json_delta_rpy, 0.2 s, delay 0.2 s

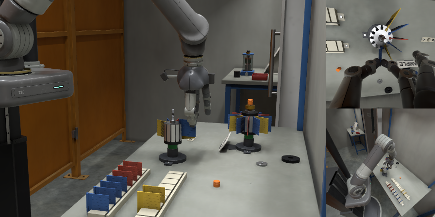R 448 393 1000, -6 12 -99, -38 91 13, 0, tips 0 -11 175, 30 94 176, 0 9 177, -30 96 176. Base. Camera 1180 -692 1296, -61 77 -20, 79 62 0

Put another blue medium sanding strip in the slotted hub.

{"arm": {"position": {"x": -2.9, "y": 6.0, "z": -2.6}, "rotation": {"roll": -0.1, "pitch": 0.1, "yaw": 5.9}}}
